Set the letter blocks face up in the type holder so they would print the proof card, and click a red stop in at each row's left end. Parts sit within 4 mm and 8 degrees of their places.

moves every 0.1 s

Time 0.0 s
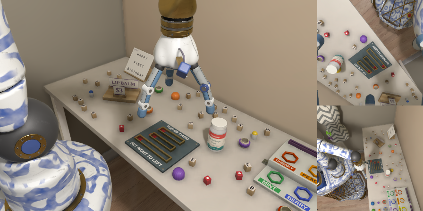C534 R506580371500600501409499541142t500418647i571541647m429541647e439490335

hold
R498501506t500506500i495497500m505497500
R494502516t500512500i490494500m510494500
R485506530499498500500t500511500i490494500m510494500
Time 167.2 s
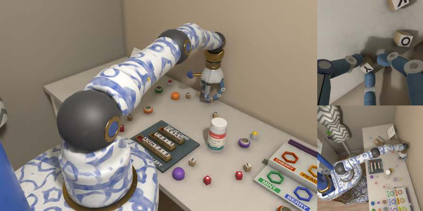C534 R553652489504600506546493588026t500479646i518511646m482510647e508569418

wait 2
Rt500501500i499499500m502499500
Rt500507500i494497500m507497500
Ri495497500m505497500
Rt500503499i495497498m505497498
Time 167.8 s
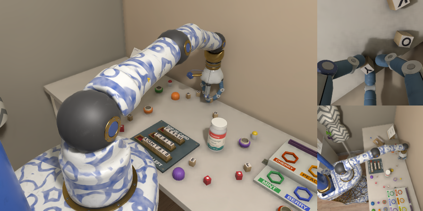C534 R553652489504600506546493588018t500483647i515509647m485509647e508570418

R500499500t500503498i494497497m507495496
R500491500
R500481499t500507498i495497498m507495497
R491479491
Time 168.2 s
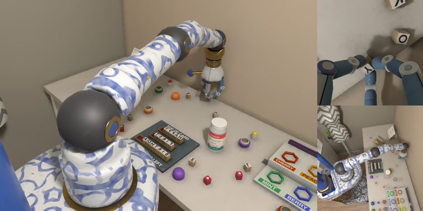C534 R553650489504600507546493588013t500483646i510506644m487509646e508566418

R480482481m505494498
R472484474500499500500m505493497
R465486466499497500500
R457489459499496500500
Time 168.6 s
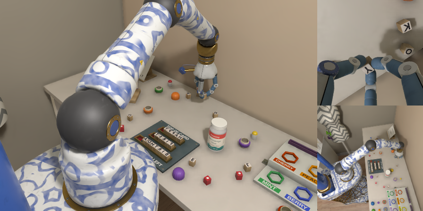C534 R541642478504600507544492589012t500484647i509506644m487509647e499540415

R453491454499496500500
R452494453499495501500
R452496453499495501500e475463479
R452498453498495501500
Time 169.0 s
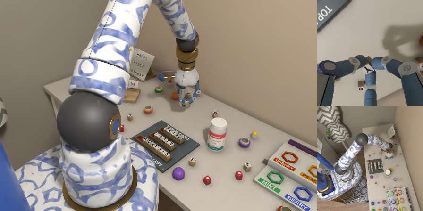C534 R521639458504600508538491592012t500484647i509506644m487509647e488519405

R452499453498496501500
R452500453499496501500
R452502454499495500500m505492496
R452504454498495500500
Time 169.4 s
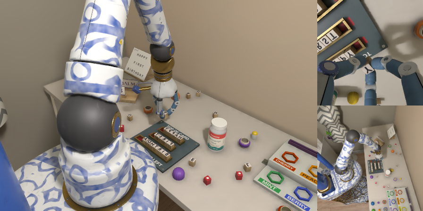C534 R500639438503600508532491594012t500484647i509505644m487509647e479508395

R458506459498496501500
R465508465499498501500
R475507476
R485505486t500506497i499499500m505493497
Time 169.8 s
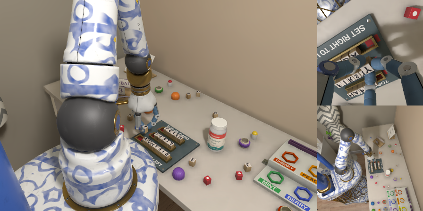C534 R485642423503600508528492596012t500484647i509505644m486508647e473504391

R494503494
hold
hold
R499506500500502501500
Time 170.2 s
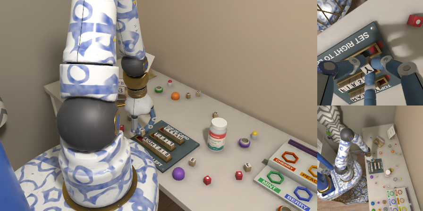C534 R483643421503600507528493596012t500484647i509505645m486508647e472504391

R498512500500504500500
R499513500500504500500
R500511500
R501507499
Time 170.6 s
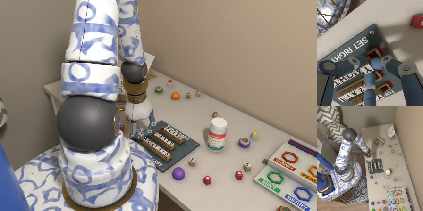C534 R483648421503600507533493594012t500484647i509505645m486508647e474508396

R501505499
R500503499
R500502499
R500501499
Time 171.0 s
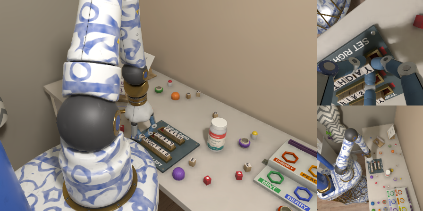C534 R483649421503600507533492594012t500484646i509505645m486508647e475509397

hold
hold
Rt500503499m503496499
Rt500499500i499500500m501500500
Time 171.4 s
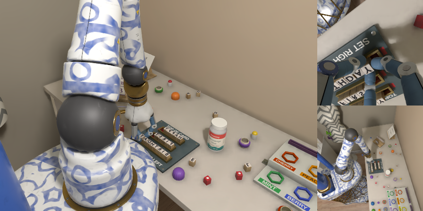C534 R483650421503600507533492594012t500484646i509505645m486508647e475509397

Ri501501500m499500500
Rt500498500i502501500m499500499
R500500500t500498500i503502500m498501499
Rt500497499i503502500m497501499
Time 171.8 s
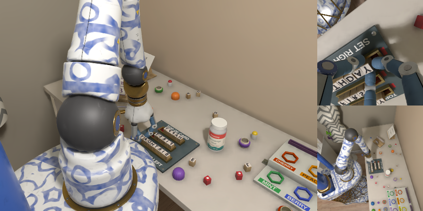C534 R483650421503600507533493594016t500482647i510506645m484509647e475509397

Rt500497500i504502500m496502500
Ri505502501m497501500
Ri505502501
Ri504502502
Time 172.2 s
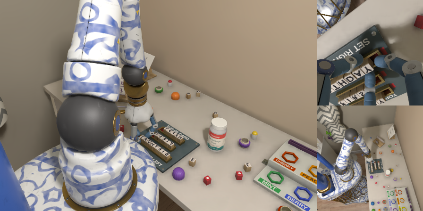C534 R483650421503600507533493594024t500479647i515509645m481511647e475509397

R500495500i503502501m501500500
R500486500
R495480504500506500500
R487478511499518500500
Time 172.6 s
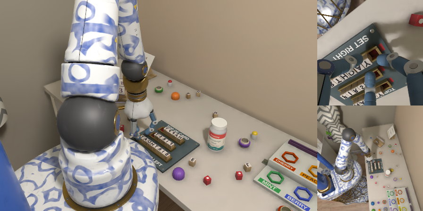C534 R482645421503600507536492593026t500479647i518510646m482511647e472506393

R480483517498531501500
R476491521498540501500
R476498522498544502500
R475501521499545502500
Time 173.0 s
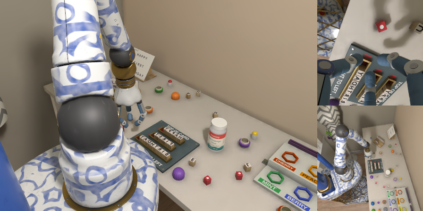C534 R473640430503600502580496560026t500479647i518510646m482511647e455507393

R478504519499541502500
R481506516500535502500
R486507512501525502500
R490507507501513501500
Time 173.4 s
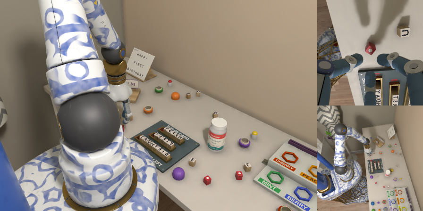C534 R464642437500600500599500513026t500479647i518510646m482511647e446512397

R495505504500505501500
hold
hold
hold
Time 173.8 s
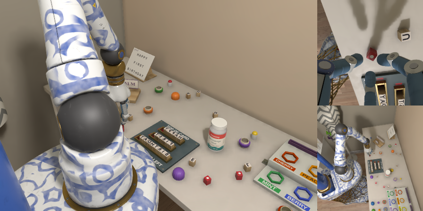C534 R463644438500600500600500508026t500479647i518510646m482511647e445513398

R500506500500499500500t500498500i502501501m498501500
R500513500500497500500
R500517500i502501500
R500518500
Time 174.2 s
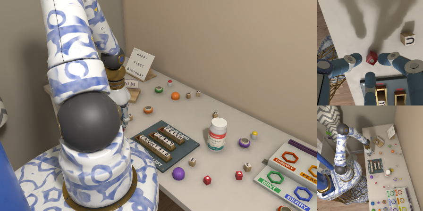C534 R463648438500600500599500511030t500477647i519511647m480512647e446516401

R500515500
R500509499
R500504499
hold
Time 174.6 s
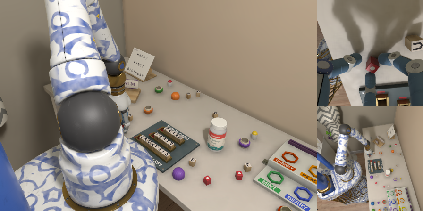C534 R463653438500600500599500511030t500477647i520512646m480512647e447519404

hold
hold
R501500499500502500500t500506500i496498500m505497500
R501500499500503500500t500512500i491495500m510494500
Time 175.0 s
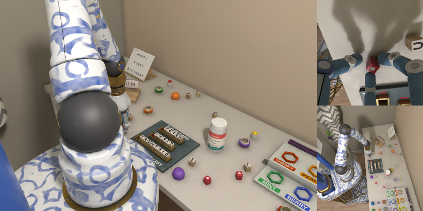C534 R463653438500600500600500509026t500480647i519511646m482511647e447519404

R501500499t500512500i490494500m510494500
R500500499500501500500t500506500i494496500m505497500
Rt500501499i498499499m503499498
Rt500504497i494497496m507496495
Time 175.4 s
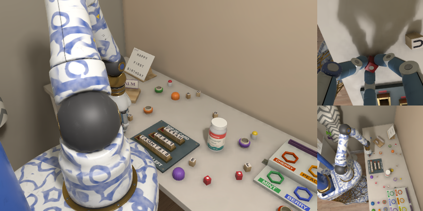C534 R463653437500600500600500508014t500487647i515508648m486508648e447519404

Ri492497495m508496495
hold
hold
R500498500i493498497
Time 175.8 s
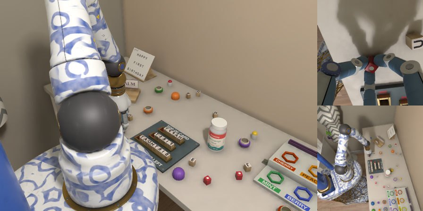C534 R463653437500600500600500508013t500488646i514507646m486507646e447519404

R500491500
R503483500500502500500
R516476499500509500500
R530474499500518500500
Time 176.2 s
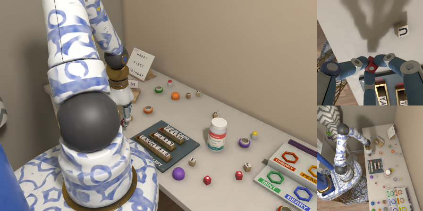C534 R467645437499600500600501498013t500488646i514507646m486507646e447515400

R542480497500528499500
R548488496500534499500
R550495496500536500500
R549499497500535500500
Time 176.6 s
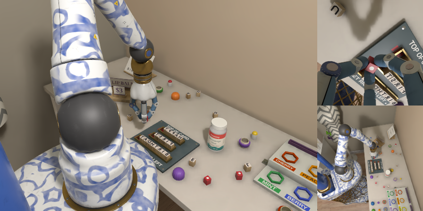C534 R488641436499600500587501450013t500488646i514507646m486507646e453513400

R542503497500530499500
R533505497500522499500m508498497e509512514
R522506498500512500500
R512505500500505500500
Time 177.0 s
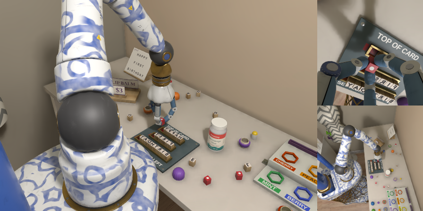C534 R500643435499600500570501428013t500488646i514507646m487507647e458517406

R505503500
R501501500500500499500
hold
hold
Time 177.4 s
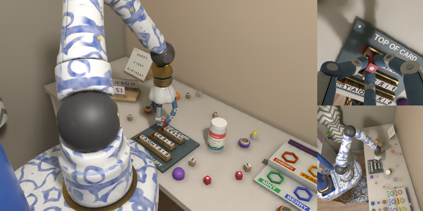C534 R501643435500600500569500428013t500488646i515507646m487507647e459518407

R499502501500499500500
R498505503500498500500
R498508503
R499508501
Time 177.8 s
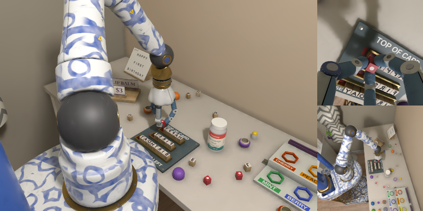C534 R500646436500600500570500429013t500488646i515507646m487507647e459519408

R501508498
R503507497
R503505497
R501505499
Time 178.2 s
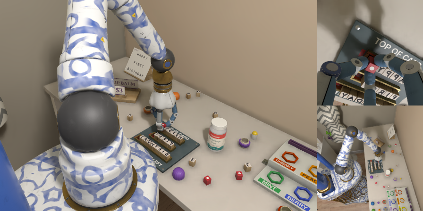C534 R501649435500600500570500429013t500488646i515507646m487507647e461521409

R500505500
R500504500
hold
hold
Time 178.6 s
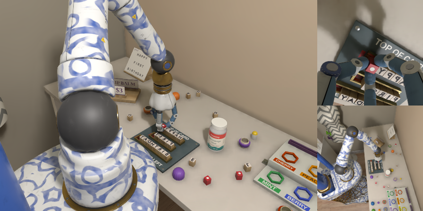C534 R501649435500600500570500429013t500489646i514508646m487508647e461521410

R500500500
hold
Rt500502499i492498497
hold
R500500500
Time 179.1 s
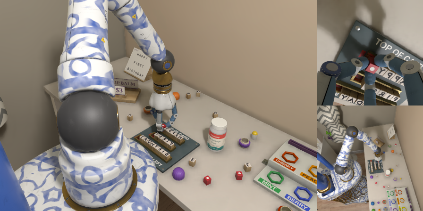C534 R501649435500600500570500429013t500488646i514508646m487508647e461521410

hold
hold
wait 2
Rt500501500i496499499m504499499
Rt500499500i501500500m499500500
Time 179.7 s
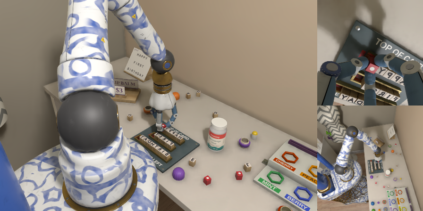C534 R501649435500600500570500429014t500488646i515508647m486508647e461521410

hold
Rt500498500i501501500m499501500
Rt500497500i502502500m498502500
Rt500496500i503502500m497502500
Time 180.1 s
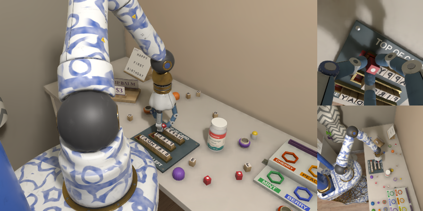C534 R501649435500600500570500429018t500486646i517509647m484509647e461521410

Rt500494501i504503500m496503500
Rt500494501i502502500m497502500
Ri500501500m499501500
hold
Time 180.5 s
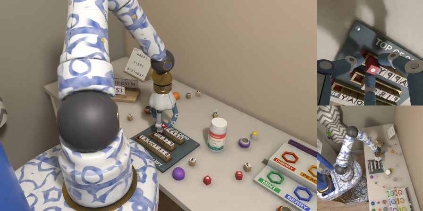C534 R501649435500600500570500429027t500479647i519511647m481511647e461521410

R500498500
R500494500
R500490500
R499487501
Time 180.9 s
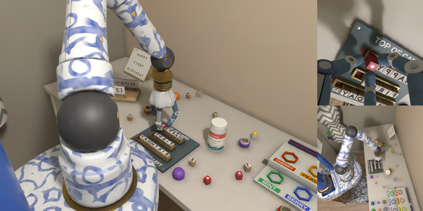C534 R501646435500600500570500429027t500479647i519511647m482511647e460520409

R498489503
R499494503
R499498502
hold
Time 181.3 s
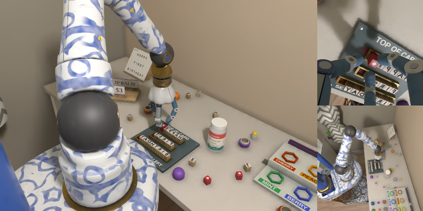C534 R501644436500600500570500429027t500479647i519511647m482511647e459519407

hold
Rt500501500m501499500
Rt500505500i496497500m505497500
hold
Rt500505500i496497500m505497500
Rt500505500i495498500m505497500
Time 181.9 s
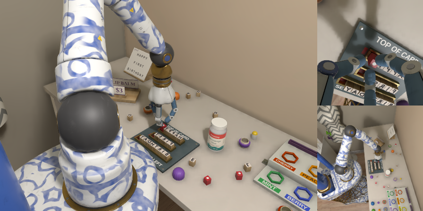C534 R501644436500600500570500429017t500484647i515508647m486508647e459519407

Rt500505500i495498500m505497500
Rt500505500i495498500m505497500
Rt500505500i495497500m506497500
Rt500505500i495497500m506497500
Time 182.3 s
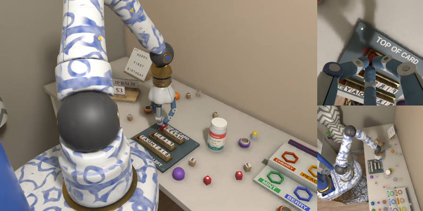C534 R501644436500600500570500429005t500490647i510506647m491505647e459519407

Rt500506500i495497500m505497499
Ri495497500
Rt500505498i495497497m507496496
Rt500505497i494496496
hold
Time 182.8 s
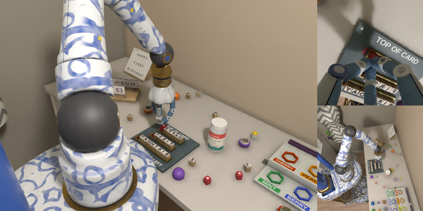C534 R501644436500600500570500429000t500493647i507504647m494504648e459519407

Rt500506497i494496497m507495496
R500503500
R500507500
R500510500
R500511500t500505498m506496497
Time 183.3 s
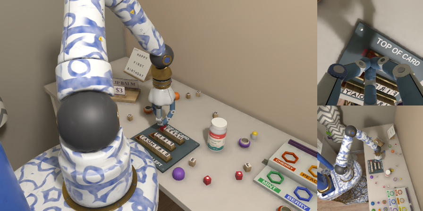C534 R501646436500600500570500429000t500493647i507504647m495503647e459520408

R500512500t500505497m506497497
R500513499t500505497
R500511499i495497497m505497497
R499512500
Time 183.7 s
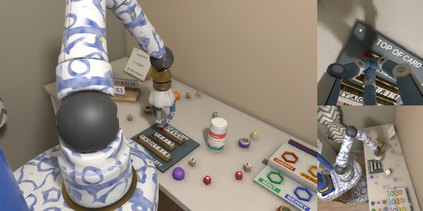C534 R501647436501600500570500429000t500492647i506503646m494502646e460521409

Rt500505497i496498498m505498498
hold
Rm505499499
hold
Rt500504498i496498499m504499499
hold
R499508500i497498499m503499499
R499499500t500499498i502501500m498502500
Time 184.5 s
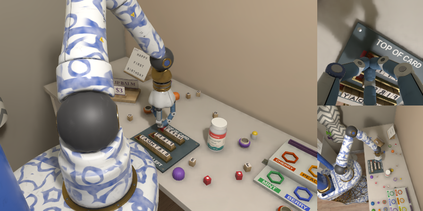C534 R501648436501600500570500429000t500492647i507503646m494503645e460521409

R501488496t500490499i510505501m490507501
R511478481500501501500t500485500i514507501m485509501
R522474463500504500500i512507501
R529482451500506500500i507504501m492504501
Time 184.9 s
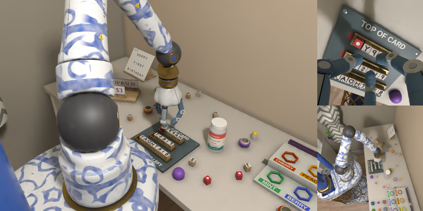C534 R507639425500600501568500427028t500477647i519509647m481511647e462514403

R532491445500507500500t500499500i502502500m498501500
R533497442499508500500
R533500442499508500500i499501500
R533503442499508500500e535497490
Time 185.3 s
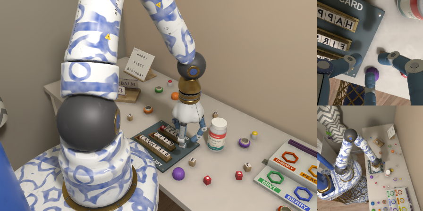C534 R521638401500600501559501419029t500477647i520511647m480511646e476507395

R532507444499508500500i499500500
R527510452499506500500t500501500m501499500
R522512462499504500500
R513510475
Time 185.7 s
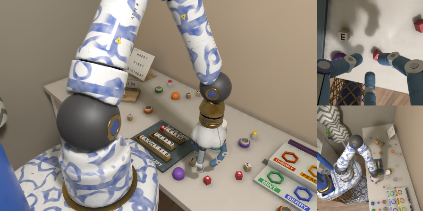C534 R532642382500600500552500415028t500478647i519511647m481511646e493508391

R506507486
hold
R500501499
R500500500500501500500
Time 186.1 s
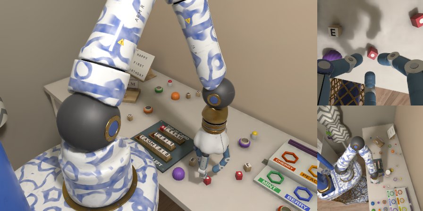C534 R533644380500600500552500415027t500478647i519511647m481511646e497509390

R500500500
R500502500500500500500t500498500i501501500m499501500
R501507501
R501513501
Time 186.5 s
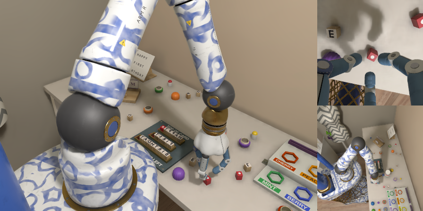C534 R533646380500600500552500414030t500477647i520511647m480511646e498510390

R501518501
R500519500
R500514500
R500508500
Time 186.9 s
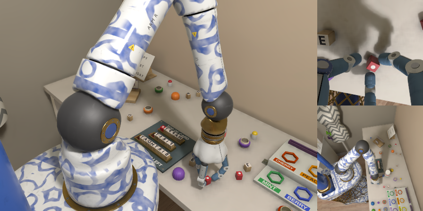C534 R533653380500600500552500414030t500476647i520512647m480511646e505515391

R500504500
hold
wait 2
Rt500506500i495497500m505497500
Rt500512500i490494500m510494500
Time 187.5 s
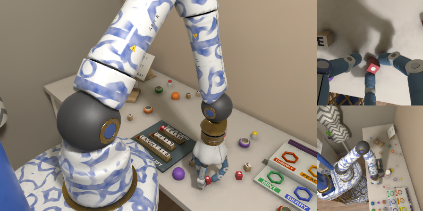C534 R533653380500600500552500414029t500477647i519511647m481511647e506515390

Rt500512500i490494500m510494500
Rt500503499i496498498m504498498
Rt500502498i494497496m506497496
Ri493497495
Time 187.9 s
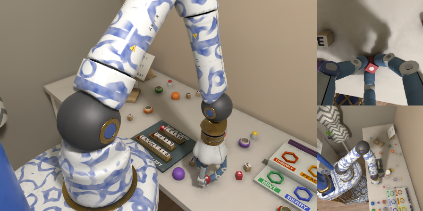C534 R533653380500600500552500414015t500486646i515507647m486507647e506515390

R500494500
R500484500t500501499i494498497
R493476512500499500500m507499497
R483474529500497500500i494499498
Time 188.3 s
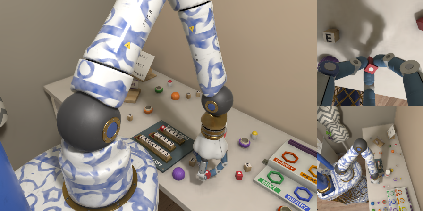C534 R533649380500600500552500414013t500487645i514506646m486506646e499511391

R472478541500495500500
R463485546500494500500m506499497
R458491547500493500500
R456495546500493500500
